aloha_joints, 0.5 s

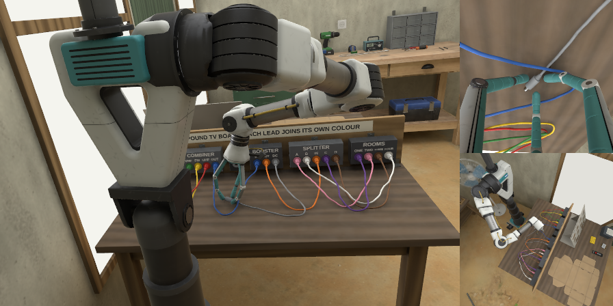R joints 66 34 -101 111 69 -62 -89, 445 -3 19, -8 25 -96, -97 20 13, 31, tips 0 -22 200, 19 11 200, -19 11 200. Torso joints 486. Base. Camera -497 -338 616, 87 29 -40, 27 -96 -11
[1.153, 0.601, -1.756, 1.932, 1.211, -1.085, -1.545, 0.18, 0.000, -0.022, 0.200, 0.019, 0.011, 0.200, -0.019, 0.011, 0.200, 0.486, 0.000, 0.000, 0.000]

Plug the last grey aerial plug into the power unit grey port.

[1.140, 0.595, -1.761, 1.915, 1.198, -1.074, -1.551, 0.01, 0.000, -0.011, 0.200, 0.010, 0.006, 0.200, -0.010, 0.006, 0.200, 0.486, 0.000, 0.000, 0.000]
